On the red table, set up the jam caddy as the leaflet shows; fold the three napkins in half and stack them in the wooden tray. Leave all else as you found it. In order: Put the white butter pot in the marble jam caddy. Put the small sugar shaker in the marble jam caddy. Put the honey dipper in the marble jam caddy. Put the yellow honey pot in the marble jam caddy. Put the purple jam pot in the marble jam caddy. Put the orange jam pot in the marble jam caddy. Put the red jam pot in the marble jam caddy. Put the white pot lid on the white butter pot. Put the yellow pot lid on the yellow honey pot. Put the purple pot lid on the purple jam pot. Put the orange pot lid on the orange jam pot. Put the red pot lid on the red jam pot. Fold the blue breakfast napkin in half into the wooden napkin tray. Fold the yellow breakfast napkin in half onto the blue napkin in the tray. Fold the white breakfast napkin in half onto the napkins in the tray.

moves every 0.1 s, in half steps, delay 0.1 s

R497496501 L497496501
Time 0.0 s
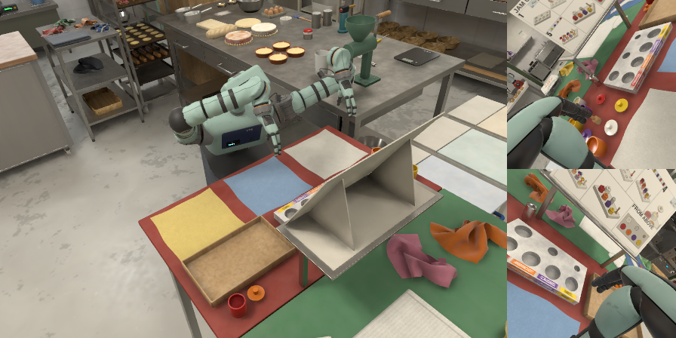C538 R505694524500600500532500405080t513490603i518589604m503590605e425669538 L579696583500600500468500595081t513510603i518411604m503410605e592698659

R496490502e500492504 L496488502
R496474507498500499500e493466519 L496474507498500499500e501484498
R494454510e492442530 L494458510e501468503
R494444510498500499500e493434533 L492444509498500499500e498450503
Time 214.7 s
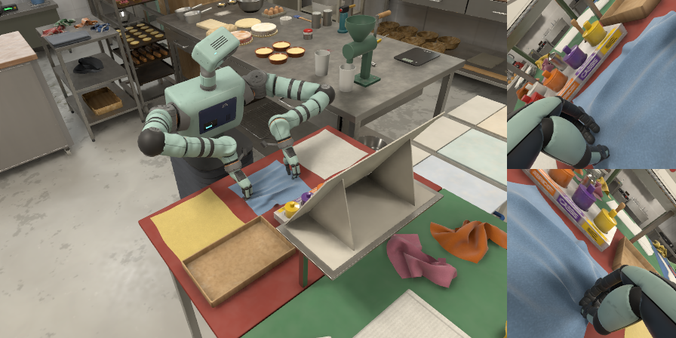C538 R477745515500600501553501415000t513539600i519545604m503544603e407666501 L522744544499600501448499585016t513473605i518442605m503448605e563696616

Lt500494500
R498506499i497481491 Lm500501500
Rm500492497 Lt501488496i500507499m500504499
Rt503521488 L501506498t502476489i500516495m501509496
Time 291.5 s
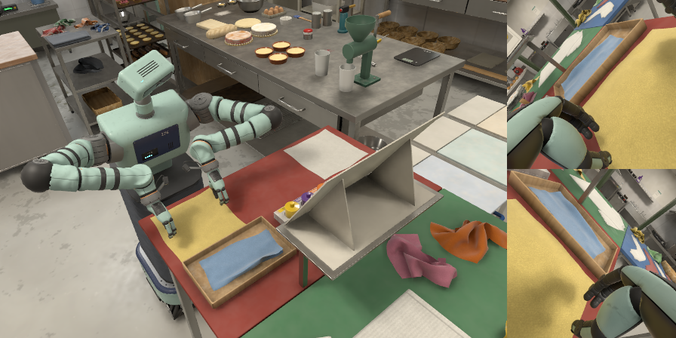C538 R412735468501600500559500419027t512519604i518560605m503559605e338658456 L453736503500600500442500581028t512481604i518440605m503441605e504685559

R486502515
R490502513
hold
R498498503
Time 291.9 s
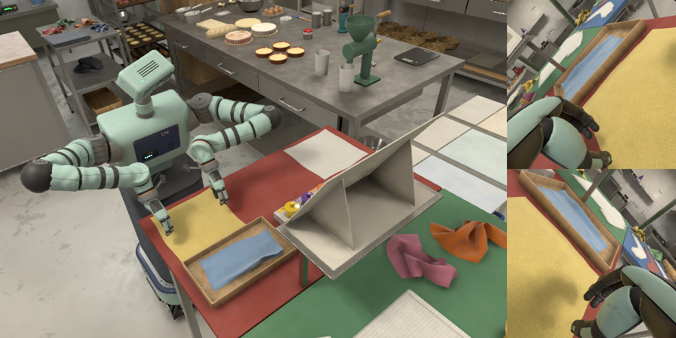C538 R409736471500600500559500419027t512519604i518560605m503559605e338658456 L453736503500600500442500581028t512481604i518440605m503441605e504685559

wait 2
R499502502 L499500502
R499506502 L499504502
R499508502 L499510502
R499512502 L499514502
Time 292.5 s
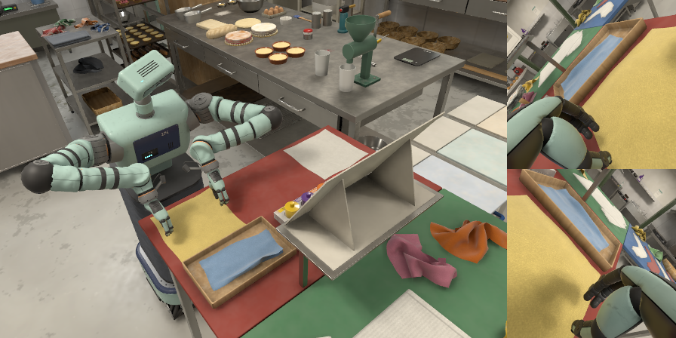C538 R409737471500600500559500419027t512519604i518560605m503559605e338659455 L453737503501600500442500581028t512481604i518440605m503441605e504687559

R499516502 L500516500
R499516502 L500516500499500502500
R499516502 L499516502
R499516502 L499516502
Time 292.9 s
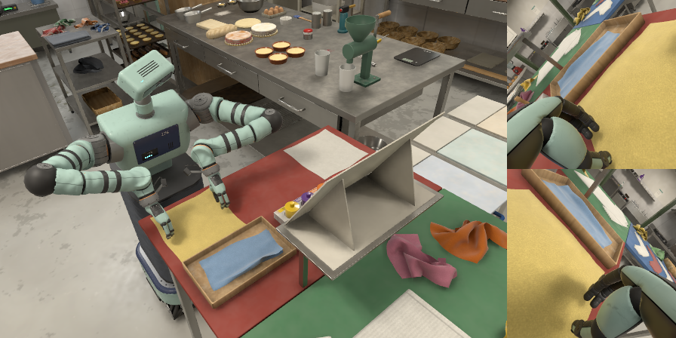C538 R409741471500600500559500419027t512519604i518560605m503559605e340662454 L453741503500600500442500581028t512481604i518440605m503441605e504690560

R499510502 L500508500
hold
hold
hold
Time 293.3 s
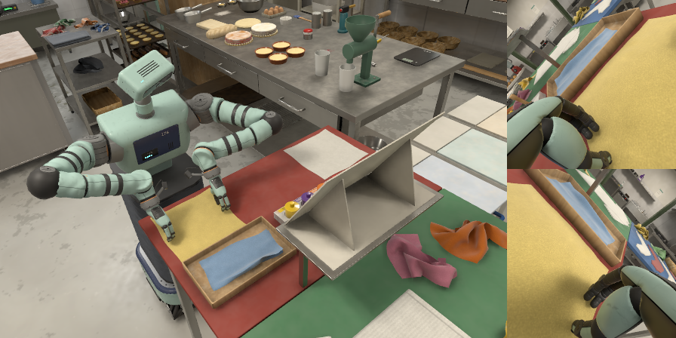C538 R409743471500600500559500419027t512519604i518560605m503559605e341663454 L453743503500600500442500581028t512481604i518440605m503441605e504691560

R499500502 L498500503
R500504500 L496506502
R500504500 L497508501
R499502502 L499506502
R499500502 L499506502502498501500
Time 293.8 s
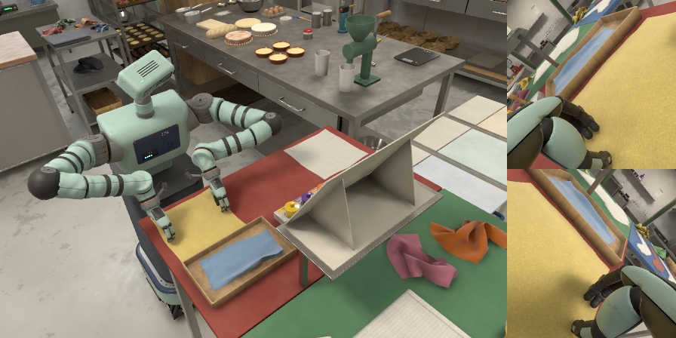C538 R409744471500600500559500419027t512519604i518560605m503559605e341664454 L453744503500600500442500581028t512481604i518441605m503441605e504693560

R499502502
Lm501499501
L501504503t501500501
R499504502 Lm501498501
hold
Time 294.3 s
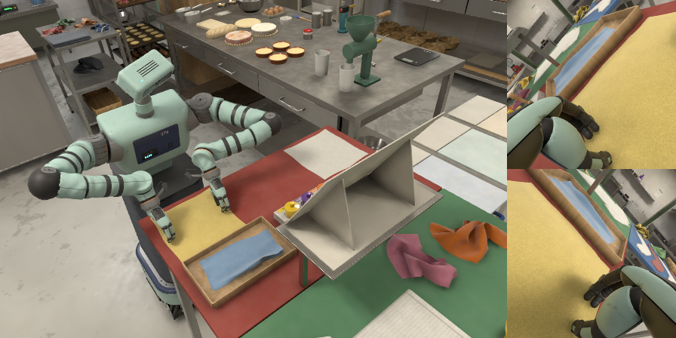C538 R409745471500600500559500419027t512519604i518560605m503560605e341664453 L453744503500600500441500581028t513481605i518440605m504441605e504693559

hold
Rt501500501 Lm500498501
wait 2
Rt500505500i500495500m500495500 Lt500494499i500505500m500504500
L499506502t500494500
Rt500506500i500495500 Li500505500m500505500
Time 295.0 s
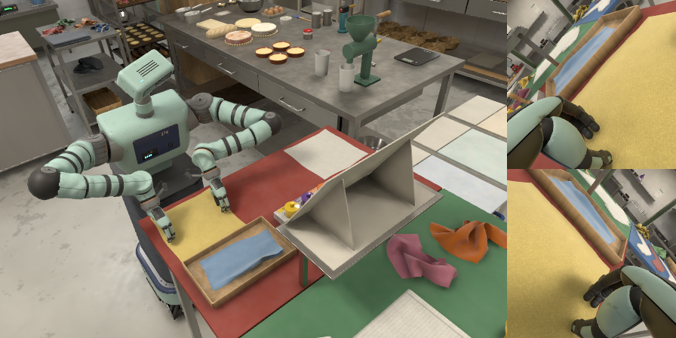C538 R409744471500600500559500419025t512520605i518556605m503559605e341664453 L453744503500600500441500581024t513478605i518442606m504442605e504693559

Rt501502500i500495500m500501500 Lt500495500i500501500m500505500
Ri500495500m500502500 Lt500494500m500505500
Ri500495500 Lt500493499m500505500
Rt501503499i500499500m500499500 Lt500498499m500505500
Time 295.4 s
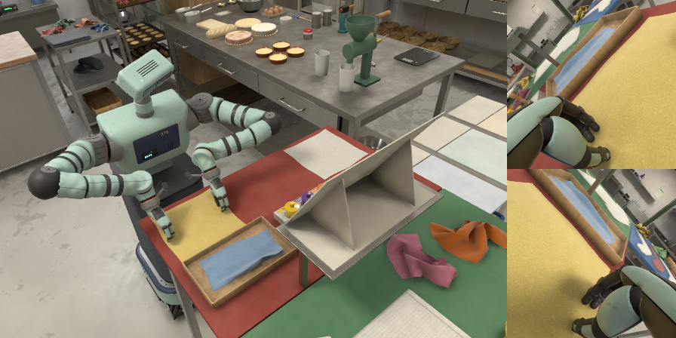C538 R409744472500600500559500419022t512521605i518552606m503559605e341664453 L453744503499600500441500581019t513476605i518440606m504448605e504693559

Rt501509498i500496498m500497499 Lt500494498i500505499m500501499
Rt502514496i500493497m500495499 Lt501487497i500509498m500501499
Rt502517496i499491497m500495499 Lt502482495i499513497m500503498
Lt502485495i499513497
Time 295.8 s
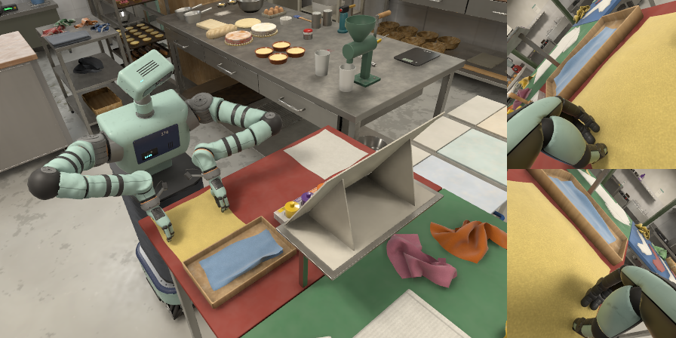C538 R409745472500600500559500419010t513527603i518546603m503555604e341664453 L453744503500600500441500581006t513465603i518442605m504451604e504693559

hold
Rm500498500 Lt498509504i500499501m500499502
Rt500506498i500498499 Lt498510504i501500500m500498501
Rt500506498i500497499 Lt498511504i501498501m500498502
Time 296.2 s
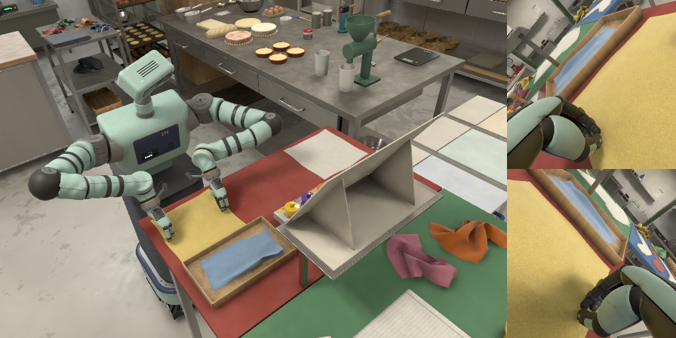C538 R409745471500600500559500419003t513533602i517545603m503553604e342664453 L453744503500600500441500581004t513465603i517445605m504452605e504693559

Rm500497500 Lt500501500i500502499m500501500
R500498500 L500498500500500500500t501493498i500506499m500503500
Rt501506498i500496499 Lt502486495i499510497m500504498
Rt501506498 L499498502i500509497m500504498
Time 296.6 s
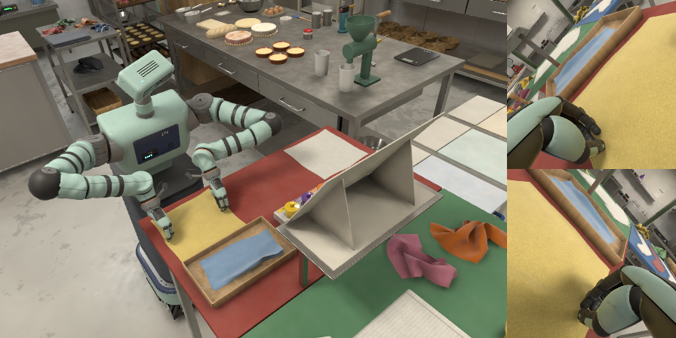C538 R409745471500600500559500419001t513534602i517544603m503552604e342664453 L453744502500600499441500581000t514461602i517450604m504454604e504693559

Rm501498499 Lt501492496i500506498m500503498
Rt501506498i500496499m501497499 Lt501494497
Rt501506498 Lt499510503i500495502m500497502
Li500500502
